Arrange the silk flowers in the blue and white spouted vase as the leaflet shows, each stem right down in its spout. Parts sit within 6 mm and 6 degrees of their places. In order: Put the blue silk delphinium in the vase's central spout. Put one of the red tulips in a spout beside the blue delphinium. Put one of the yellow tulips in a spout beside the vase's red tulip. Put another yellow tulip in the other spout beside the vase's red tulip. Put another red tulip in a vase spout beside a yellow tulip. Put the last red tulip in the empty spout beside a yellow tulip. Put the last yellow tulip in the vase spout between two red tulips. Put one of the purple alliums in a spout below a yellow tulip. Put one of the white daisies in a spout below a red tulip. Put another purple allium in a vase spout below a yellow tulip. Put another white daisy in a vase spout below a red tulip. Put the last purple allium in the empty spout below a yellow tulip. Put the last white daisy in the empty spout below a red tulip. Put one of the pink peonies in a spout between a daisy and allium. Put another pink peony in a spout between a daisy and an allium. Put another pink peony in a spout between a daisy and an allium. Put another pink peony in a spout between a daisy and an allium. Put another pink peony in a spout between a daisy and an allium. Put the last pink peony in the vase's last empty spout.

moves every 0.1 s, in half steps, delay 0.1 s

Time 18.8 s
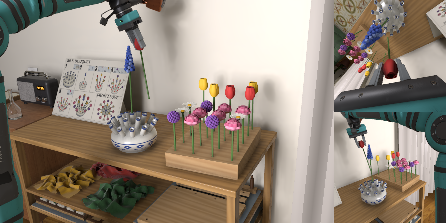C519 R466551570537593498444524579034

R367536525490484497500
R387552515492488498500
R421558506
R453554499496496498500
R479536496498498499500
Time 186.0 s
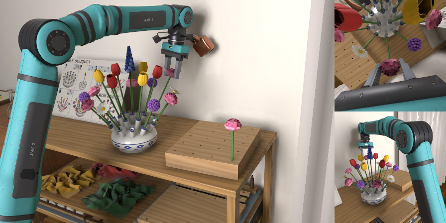C519 R499583577481598494438493578049

hold
R499500497
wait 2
R495508497
R489516495
R483524489
R480530486
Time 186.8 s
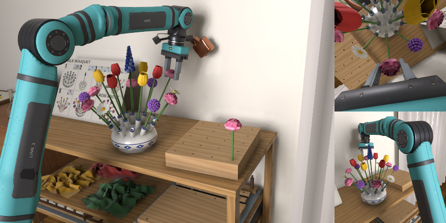C519 R498585577481598494438493578049

R479534485
R477536484
R479536485
R479534485
R481530488
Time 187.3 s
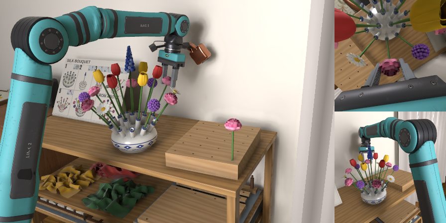C519 R494593574481598495438493578049

R485522490
hold
hold
hold
hold
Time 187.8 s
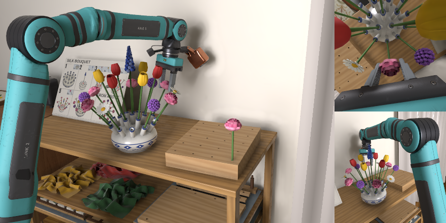C519 R493594573482598495438493578049

R498500499500500500500
hold
hold
hold
R496500498500500500517
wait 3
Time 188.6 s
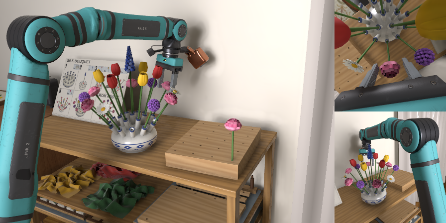C519 R492594573481598495438493578066

R502494501
R511480505
R523462507
R540438504502500496500
R553424488503498495500
R566420461506498492500
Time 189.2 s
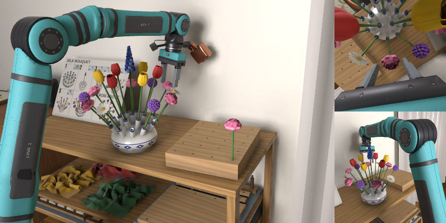C519 R498587574483598495438493578066

R571428430507496490500
R576442401509496487500
R573460384510494485500
R571476375511494483500
R567490370511494483500
